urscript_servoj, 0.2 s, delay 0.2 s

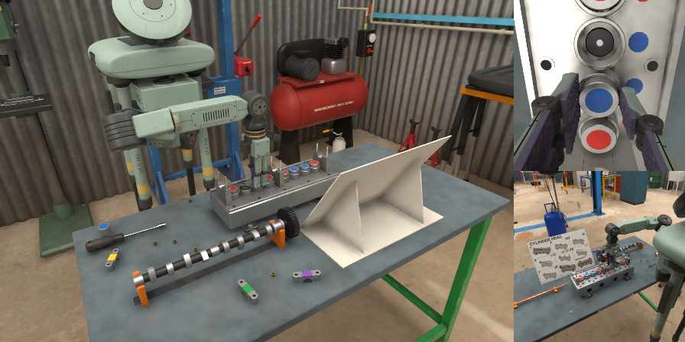R joints 45 111 -71 127 -62 91 -4, 542 145 116, 0 0 -100, -100 0 0, 35. Torso joints 600. Base. Camera 1382 -326 652, -77 43 -47, 50 86 -3
servoj([0.7822, 1.9348, -1.2477, 2.2165, -1.0883, 1.5967, -0.0756])
rq_move(180)
set_torso([0.600])
set_base([0.000, 0.000, 0.0000])

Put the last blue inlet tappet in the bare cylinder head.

servoj([0.7829, 1.9409, -1.2347, 2.2086, -1.0763, 1.6057, -0.0783])
rq_move(152)
set_base([0.000, 0.000, 0.0001])
